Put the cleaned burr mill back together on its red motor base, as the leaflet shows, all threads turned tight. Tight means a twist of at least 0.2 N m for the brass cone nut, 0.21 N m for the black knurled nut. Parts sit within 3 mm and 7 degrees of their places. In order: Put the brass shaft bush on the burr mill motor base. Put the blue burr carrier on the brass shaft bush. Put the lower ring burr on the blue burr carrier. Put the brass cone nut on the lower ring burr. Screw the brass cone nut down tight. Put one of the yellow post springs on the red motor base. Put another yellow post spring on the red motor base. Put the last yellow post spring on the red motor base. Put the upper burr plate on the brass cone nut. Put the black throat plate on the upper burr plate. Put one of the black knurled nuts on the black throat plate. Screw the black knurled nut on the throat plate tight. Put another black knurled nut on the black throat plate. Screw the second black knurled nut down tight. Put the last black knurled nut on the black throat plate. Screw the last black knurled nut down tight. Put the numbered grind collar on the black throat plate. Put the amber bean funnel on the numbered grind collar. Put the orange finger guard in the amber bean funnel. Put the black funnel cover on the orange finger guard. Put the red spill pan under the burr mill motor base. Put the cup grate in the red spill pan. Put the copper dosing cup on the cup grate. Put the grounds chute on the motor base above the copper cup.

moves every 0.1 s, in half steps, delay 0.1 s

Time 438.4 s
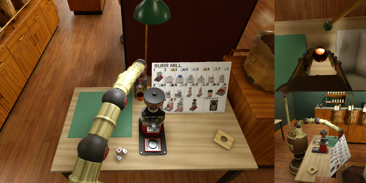C549 R500756472501600499600499500053e470658375

R491466489
R477456475
R460456455
R447460435
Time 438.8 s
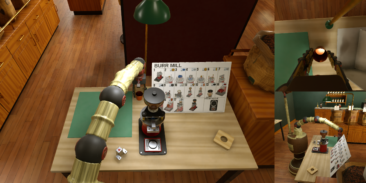C549 R496751469501600500600499500053e468651373

R438462424
R437464417
R442464413
R447462409
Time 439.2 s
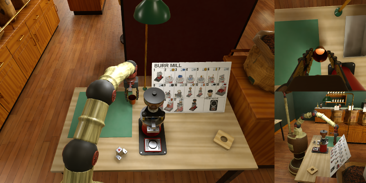C549 R483744453501600500600499500053e461631362

R453460407
R461456405498498501500
R470454403
R480454400
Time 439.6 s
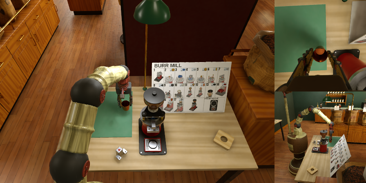C549 R475737436501600501600499500053e455614347

R490454400
R507452401
R521450403
R537452406
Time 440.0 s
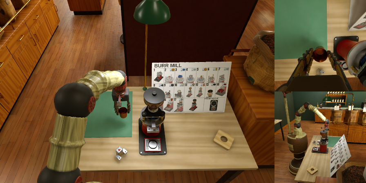C549 R473727412501600501600499501053e452601329

R549454411
R559454418
R569456423
R577458430
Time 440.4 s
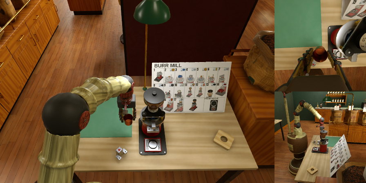C549 R483718394500600501600500501053e452593313

R581462434
R581470441
R580482450
R570508459
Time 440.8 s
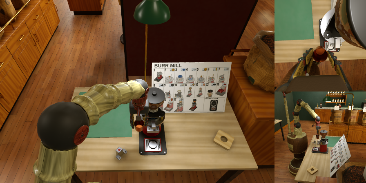C549 R499712381500600501600500501053e454590303

R557534469500500500500
R549562475
R545582476
R542590479
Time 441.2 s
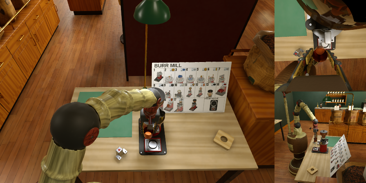C549 R511721374499600500600501501053e460592304

R537586482
R526572494
R515558506
R505538516
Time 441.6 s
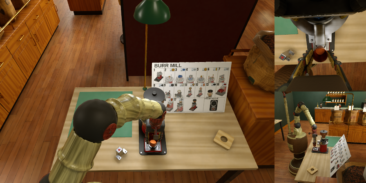C549 R518739372500600500600500501053e469598311

R500522518
R500508516
R499502508
R500500503
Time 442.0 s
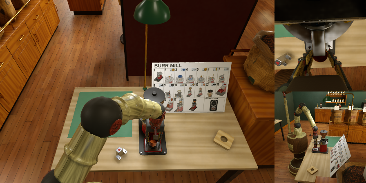C549 R518744375500600500600500501053e472602316

R500498500
hold
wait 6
R498498501
R497500500
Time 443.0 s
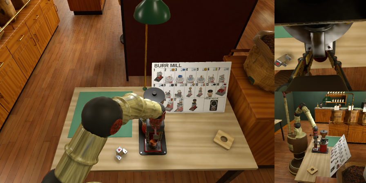C549 R518744376500600500600500501053e472602317

R499502498499500498500
R499504498
R499506498
R499508498
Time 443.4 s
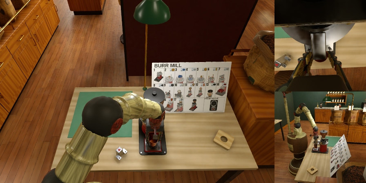C549 R518745376501600500600499500053e472603318

R500508497
R500508497
R499508498
R499508498
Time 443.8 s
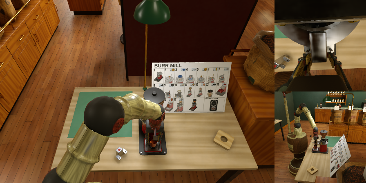C549 R518748376501600500600499501053e473604319

R499506498
R499506498
R499506498
R499508498
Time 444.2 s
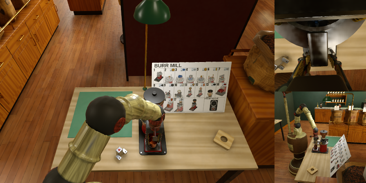C549 R518750376501600500600499501053e474605320

R499504498
hold
R499496498
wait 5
R499498498500500500511
hold
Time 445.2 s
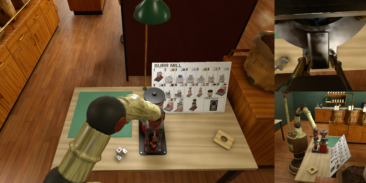C549 R518751376501600500600499501053e474605320

hold
hold
hold
hold
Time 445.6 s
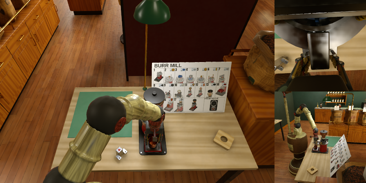C549 R518751376501600500600499501064e474605320

R500496497
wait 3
R499480498
R499464498
R497450500500502500500
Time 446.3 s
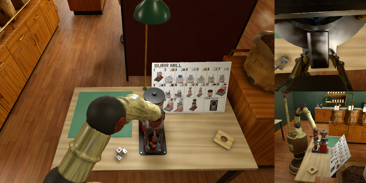C549 R518750376501600500600499501064e474605320

R493452498500506500490
R487464497501516502500
R479482494501526502500
R472494492500536500500
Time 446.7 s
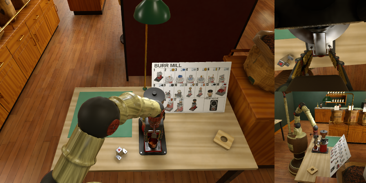C549 R516741376501600500600499495064e470600315

R464496491502544499500
R456498490503556500500
R449496488503564500500
R445498486502568499500
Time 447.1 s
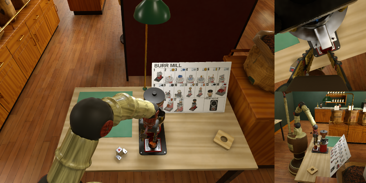C549 R509741374501600501593499463054e465598313

R443498484502572499500
R443498484502572499500
R445496486503572497500
R445496486502572499500
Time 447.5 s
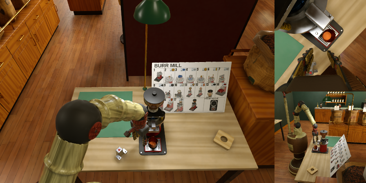C549 R497741372503600501562499422054e459596309

R443498484502574499500
R445498486502574499500
R445498486502572499500
R447498486502568499500
